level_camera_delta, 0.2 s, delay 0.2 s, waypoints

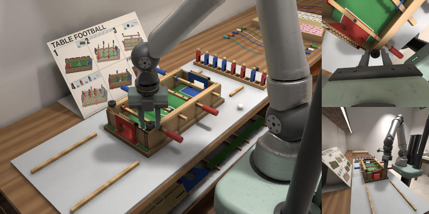R -56 602 786, 0 100 0, 100 0 -2, 34. Base. Camera 715, -2 57 82, 100 4 0

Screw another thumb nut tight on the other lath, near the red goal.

R500500499500404500500 B500500500
